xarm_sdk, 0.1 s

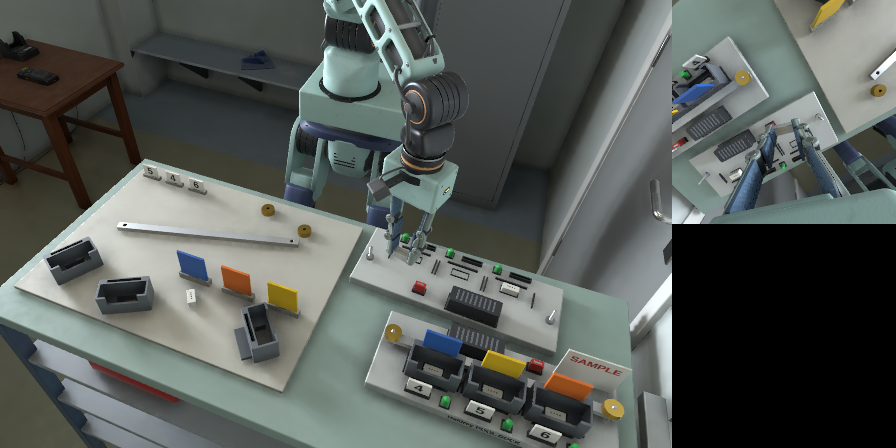R 479 239 1007, 1 0 -100, -34 -94 0, 29. Base. Camera 1070 285 1616, -69 -20 -70, -32 95 5
arm.set_servo_cartesian([479.2, 238.7, 1007.4, -179.9, -0.4, -19.7])
arm.set_gripper_position(177)
base.move(0.0, 0.0, 0.0)

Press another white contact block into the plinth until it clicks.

arm.set_servo_cartesian([450.1, 286.0, 1002.4, -179.8, 0.1, -12.7])
arm.set_gripper_position(0)
base.move(0.0, -0.1, 0.0)
